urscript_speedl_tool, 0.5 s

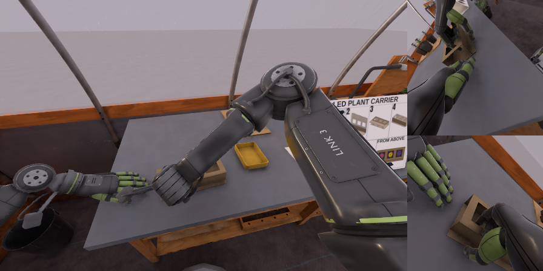R -107 455 260, -1 100 2, -28 -2 96, 24, tips 15 20 124, 15 75 125, 6 43 74, -10 40 66, -22 39 60. L -294 489 236, 9 99 6, -95 11 -30, 29, tips 55 -104 74, 27 -143 97, 5 -153 102, -17 -145 98, -40 -123 85. Base. Camera 1284, 0 64 77, 100 0 0

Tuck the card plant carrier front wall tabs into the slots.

speedl(in_tool([0.000, 0.011, -0.084, 0.00, -0.01, 0.00]), a=5) # right
rq_move(189) # right
set_thumb([0.000, 0.000, 0.000]) # right
set_index([0.000, 0.000, 0.000]) # right
set_middle([0.000, -0.001, -0.004]) # right
set_ring([0.000, 0.000, 0.000]) # right
set_little([0.000, 0.000, 0.000]) # right
speedl(in_tool([-0.015, 0.019, -0.221, -0.03, -0.01, -0.26]), a=5) # left
rq_move(177) # left
set_thumb([0.000, 0.000, 0.000]) # left
set_index([0.000, 0.000, 0.000]) # left
set_middle([0.000, 0.000, 0.000]) # left
set_ring([0.000, 0.000, 0.000]) # left
set_little([0.000, 0.000, 0.000]) # left
set_base([0.000, 0.000, 0.000])
